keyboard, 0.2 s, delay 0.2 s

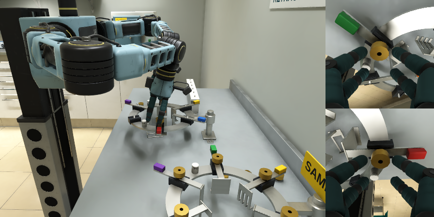R -27 315 684, -24 97 2, -8 0 -100, 33, tips 19 -25 131, 19 25 131, -19 25 131, -19 -25 131. L -15 316 891, -18 97 -15, 64 0 -77, 34, tips 18 25 131, 19 -25 131, -19 -25 131, -19 25 131. Base. Camera 452, 0 39 92, 100 0 0

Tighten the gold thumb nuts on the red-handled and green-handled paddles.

R> d4 s5 q22 L> d7 r1 q26
